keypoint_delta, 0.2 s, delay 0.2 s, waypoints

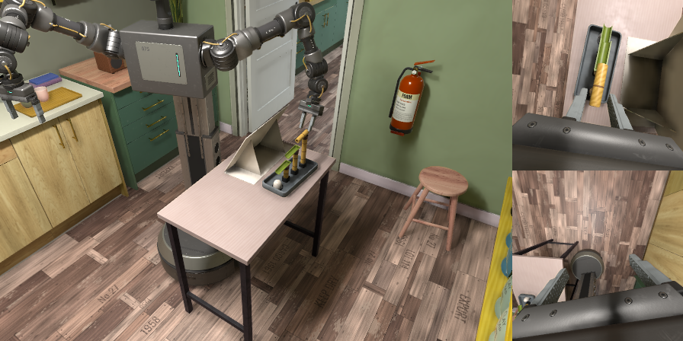R -821 617 1159, 0 100 0, -96 0 28, 110. L 229 893 1544, -24 93 -28, -78 -1 62, 38. Base. Camera 1134, -1 60 80, 100 1 0

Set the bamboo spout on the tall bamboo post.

R499501499 L480463475476500519526499478 B500500500
